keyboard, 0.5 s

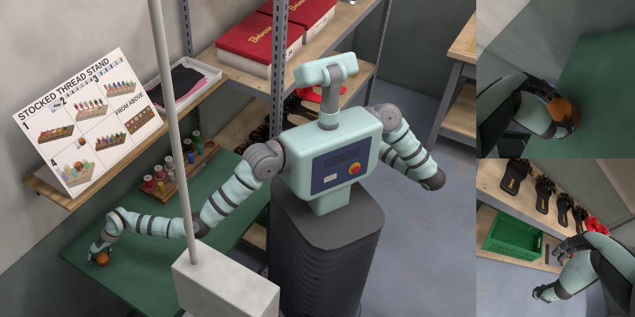R 452 1534 1512, 0 100 0, -44 0 90, 55, tips 13 5 105, 18 73 105, 3 73 106. L -536 1514 1010, 1 100 0, 88 -1 48, 40, tips 13 -14 104, 18 -66 105, 3 -67 105. Base. Camera 1544, -2 71 71, 100 2 0

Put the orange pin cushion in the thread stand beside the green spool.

L> d1 r15 w2 x15 index 0 1 0 middle 0 1 0
